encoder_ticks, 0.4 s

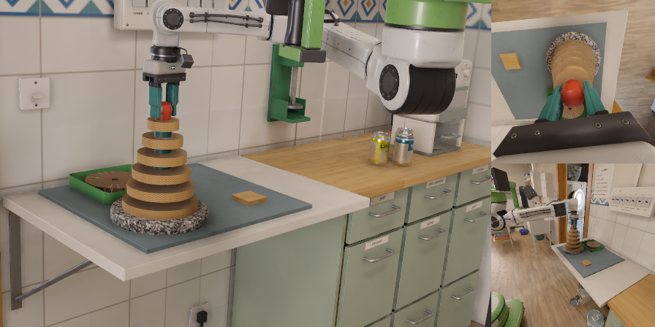R joints 2 99 -90 86 99 -91 54, 835 342 281, 1 0 -100, -49 87 0, 40. Torso joints 514. Base. Camera -682 730 586, 90 -36 -26, -35 -93 7
2069,3176,1026,3022,3172,1013,2666,40,514,0,0,2048

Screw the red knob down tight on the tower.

2069,3201,999,3018,3205,1041,3239,31,513,0,0,2048
